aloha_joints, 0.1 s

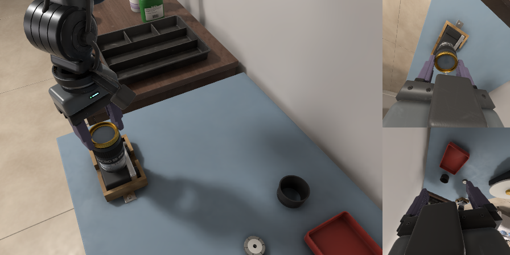R joints 46 39 -51 80 -72 -6 165, 530 -172 217, 7 53 -85, -78 -50 -37, 94. L joints 53 64 -104 129 -59 -41 -106, 215 269 142, 0 0 -100, 94 33 0, 55. Torso joints 590. Base. Camera 212 -117 552, 28 59 -76, 89 -45 -1
[0.928, 1.116, -1.810, 2.248, -1.030, -0.713, -1.845, 0.58, 0.799, 0.686, -0.898, 1.388, -1.253, -0.107, 2.884, 1.00, 0.590, 0.000, 0.000, 0.000]

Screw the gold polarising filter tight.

[0.963, 1.110, -1.846, 2.245, -1.022, -0.697, -2.309, 0.50, 0.799, 0.686, -0.898, 1.388, -1.253, -0.106, 2.884, 1.00, 0.590, 0.000, 0.000, 0.000]
